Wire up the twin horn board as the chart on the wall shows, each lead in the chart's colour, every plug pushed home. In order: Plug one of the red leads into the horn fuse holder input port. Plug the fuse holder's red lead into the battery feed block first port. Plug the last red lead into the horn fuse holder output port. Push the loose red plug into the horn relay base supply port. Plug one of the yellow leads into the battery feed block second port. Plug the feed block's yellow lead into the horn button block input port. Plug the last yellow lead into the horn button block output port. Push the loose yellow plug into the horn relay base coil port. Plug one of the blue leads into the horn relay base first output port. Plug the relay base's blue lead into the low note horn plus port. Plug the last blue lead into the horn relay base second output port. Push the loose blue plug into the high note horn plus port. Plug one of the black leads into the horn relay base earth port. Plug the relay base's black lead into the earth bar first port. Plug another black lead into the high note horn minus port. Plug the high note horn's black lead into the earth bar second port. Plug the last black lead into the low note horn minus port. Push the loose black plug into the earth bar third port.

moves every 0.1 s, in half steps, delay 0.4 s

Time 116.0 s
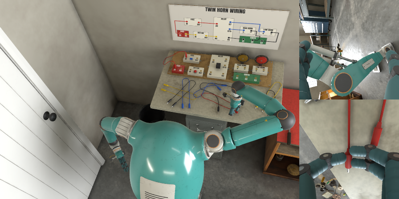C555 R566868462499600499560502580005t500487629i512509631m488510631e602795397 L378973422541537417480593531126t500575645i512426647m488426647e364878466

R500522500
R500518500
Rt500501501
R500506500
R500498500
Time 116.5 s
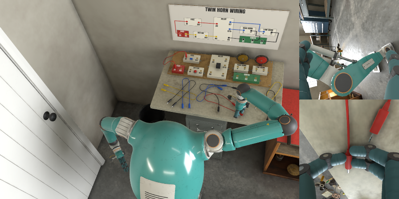C555 R571872460499600498560502580005t500487628i512508630m488510631e603797395 L378973422541537417480593531126t500575645i512426647m488426647e364878466

R500486500
R500476500
R500480500m500498499
hold
hold
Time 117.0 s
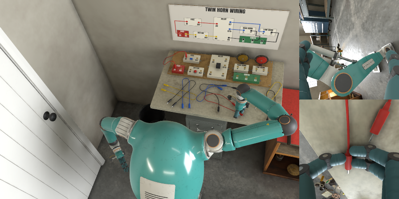C555 R571871460499600498560502580006t500487629i512509630m488510631e603797395 L378973422541537417480593531126t500575645i512426647m488426647e364878466

hold
R500502500502500501500
R500504500t500503499i500498499m500497499
R500514500t500504498m500497498
R500522500
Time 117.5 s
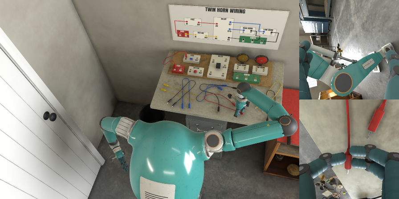C555 R571868460499600498560502580006t500487629i512509631m488510631e603796394 L378973422541537417480593531126t500575645i512426647m488426647e364878466

R500516500i500497498m500497498
R500506500
Ri500497499m500497499
hold
R500504500t500502499i500498499m500498499
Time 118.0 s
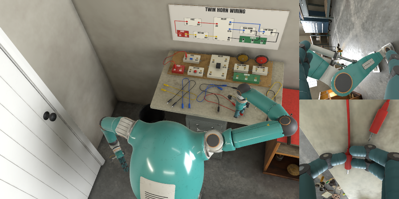C555 R571871460499600499560502580004t500487629i512508630m488510631e603797395 L378973422541537417480593531126t500575645i512426647m488426647e364878466

R500510500t500501500i500499500m500499500e498496504
R500516500t500499500i500501500m500501500e498494504
R500516500t500498501i500503501m500502500
Rt500496501i500504501m500504500
Ri500504501m500504501
Rt500497501i500505502m500505502
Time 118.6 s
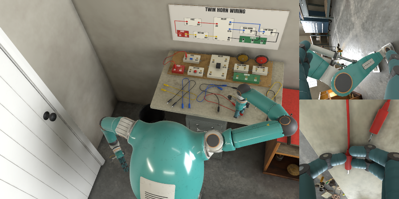C555 R571872460499600499560502580005t500487628i512508629m488510631e603796395 L378973421541537417480593531126t500575645i512426647m488426647e364878466

Rt500497502m500505503
Rt500496502i500506503m500506503
Ri500506503m500506504
Rt500499502i500499503m500499503
Rt500500502
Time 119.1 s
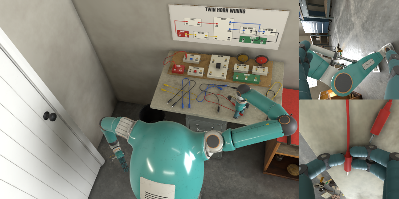C555 R571872460499600499560501580009t500485627i512510628m488511628e603796395 L378973421541537417480593531126t500575645i512426647m488426647e364878466

Ri500498502m500498502
Ri500497502m500497502
Ri500497501m500497501
Ri500497501m500499501
Rt500502500i500501501m500501501
